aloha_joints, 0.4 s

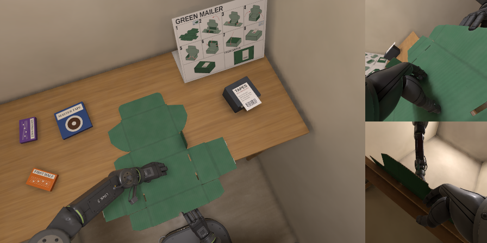R joints -5 27 -72 92 -111 -65 124, 324 -24 763, 86 23 -46, 45 13 89, 29, tips 13 18 105, 18 60 105, 4 59 105, -10 61 102, -24 63 92. L joints 92 22 -134 84 -29 22 104, 495 42 814, 1 -1 -100, -4 100 -1, 69, tips 12 2 105, 18 -80 106, 3 -81 105, -11 -81 102, -23 -81 90. Torso joints 736. Base. Camera 354 -27 1788, 32 -11 -94, -35 -94 0
[1.600, 0.393, -2.337, 1.463, -0.509, 0.383, 1.821, 0.86, 0.012, 0.002, 0.105, 0.018, -0.080, 0.106, 0.003, -0.081, 0.105, -0.011, -0.081, 0.102, -0.023, -0.081, 0.090, -0.086, 0.476, -1.252, 1.604, -1.935, -1.140, 2.159, 0.36, 0.013, 0.018, 0.105, 0.018, 0.060, 0.105, 0.004, 0.059, 0.105, -0.010, 0.061, 0.102, -0.024, 0.063, 0.092, 0.736, 0.000, 0.000, 0.000]

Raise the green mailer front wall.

[1.591, 0.374, -2.352, 1.444, -0.511, 0.387, 1.829, 0.62, 0.013, -0.014, 0.106, 0.018, -0.070, 0.107, 0.004, -0.076, 0.106, -0.011, -0.081, 0.102, -0.023, -0.082, 0.089, -0.147, 0.544, -1.191, 1.856, -1.757, -1.007, 1.929, 0.38, 0.013, 0.018, 0.105, 0.018, 0.060, 0.105, 0.004, 0.062, 0.105, -0.010, 0.062, 0.102, -0.024, 0.063, 0.092, 0.735, 0.000, 0.000, 0.000]
